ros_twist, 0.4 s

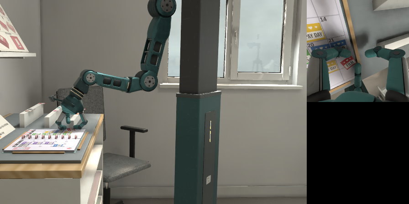R 358 304 890, 36 -20 -91, -10 -98 17, 37, tips 0 -27 136, 24 14 137, -22 13 136. Base. Camera -799 1478 1205, 52 -84 -12, -85 -53 2

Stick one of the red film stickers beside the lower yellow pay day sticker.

twist: {linear: {x: -0.002, y: 0.004, z: -0.002}, angular: {x: 0.00, y: 0.08, z: -0.01}}
gripper: {position: 0.040}
thumb: {thumb_x: 0.000, thumb_y: 0.000, thumb_z: 0.000}
index: {index_x: 0.000, index_y: 0.000, index_z: 0.000}
middle: {middle_x: -0.002, middle_y: 0.002, middle_z: 0.001}
cmd_vel: {linear: {x: 0.000, y: 0.000}, angular: {z: 0.000}}
